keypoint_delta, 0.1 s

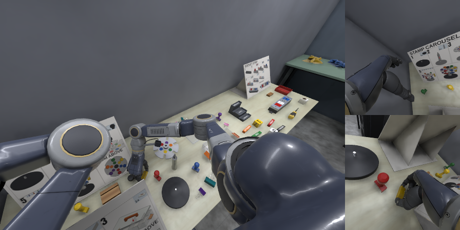R -142 654 257, 16 99 -4, -28 0 -96, 22, tips 16 20 124, 15 69 125, 6 44 71, -10 40 63, -21 39 57. L -490 294 64, -1 100 0, 81 0 -58, 96, tips 15 12 123, 21 -106 124, 4 -106 125, -13 -107 122, -28 -104 102. Base. Camera 668, 0 68 73, 100 0 0

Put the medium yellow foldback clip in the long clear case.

R500494500496499485504499513t501512498i501489498m500500498r500500498l500501498 L500500500 B500500500
